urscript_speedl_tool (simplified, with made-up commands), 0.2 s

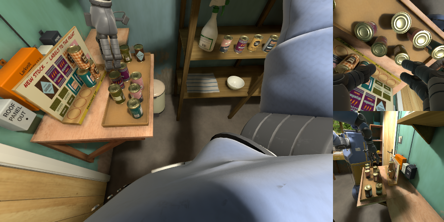R -230 315 436, -22 97 -14, 55 0 -84, 53, tips 0 -38 176, 15 37 178, -15 37 178. Base. Camera 500, 0 84 54, 100 0 0

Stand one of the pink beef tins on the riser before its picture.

speedl(in_tool([0.139, 0.175, 0.062, -0.24, -0.36, -0.74]), a=5)
rq_move(166)
set_thumb([0.000, 0.000, 0.000])
set_index([0.000, 0.000, 0.000])
set_middle([0.000, 0.000, 0.000])
set_base([0.000, 0.000, 0.00])
